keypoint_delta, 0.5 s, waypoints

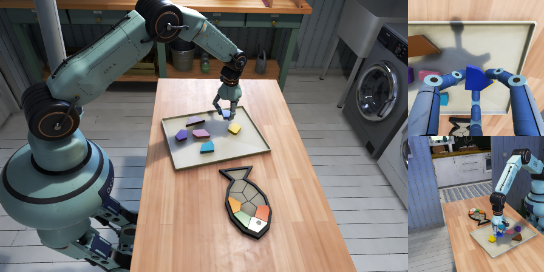R 123 730 915, 0 100 0, 97 0 -23, 40, tips 0 -28 146, 25 14 147, -24 14 147. Base. Camera 1604, 2 69 73, 100 -3 0

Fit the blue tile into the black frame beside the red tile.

R541500318525500514477500484t500508497i489494496m512494496 B500500500
